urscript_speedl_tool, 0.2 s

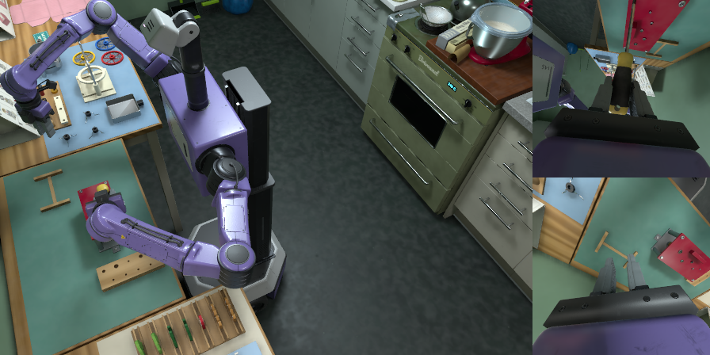R -711 1057 1004, 0 100 0, 95 0 -32, 23. L -456 1052 739, -33 55 76, -92 0 -40, 32. Base. Camera 1309, 1 79 61, 100 -1 0

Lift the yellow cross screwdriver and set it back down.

speedl(in_tool([0.000, 0.000, 0.000, 0.00, 0.00, 0.00]), a=5) # right
rq_move(191) # right
speedl(in_tool([0.011, 0.002, 0.007, 0.19, 0.00, 0.12]), a=5) # left
rq_move(255) # left
set_base([0.000, 0.000, 0.00])
